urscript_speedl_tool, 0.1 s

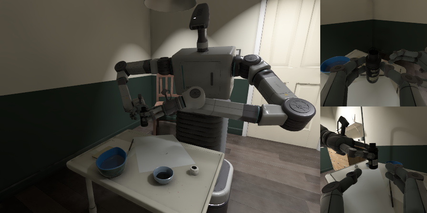R -89 257 757, 18 0 -98, -98 0 -18, 53, tips 0 -36 145, 12 35 147, -12 35 147. L -68 229 681, -94 34 2, 3 2 100, 26, tips 0 21 145, 12 -23 147, -12 -23 147. Camera 380, 0 27 96, 100 1 0

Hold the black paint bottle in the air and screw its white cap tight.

speedl(in_tool([0.000, 0.000, 0.000, 0.00, 0.00, 0.00]), a=5) # right
rq_move(147) # right
set_thumb([0.000, 0.000, 0.000]) # right
set_index([0.000, 0.000, 0.000]) # right
set_middle([0.000, 0.000, 0.000]) # right
speedl(in_tool([0.000, 0.000, 0.000, 0.00, 0.00, 0.00]), a=5) # left
rq_move(231) # left
set_thumb([0.000, 0.000, 0.000]) # left
set_index([0.000, 0.000, 0.000]) # left
set_middle([0.000, 0.000, 0.000]) # left
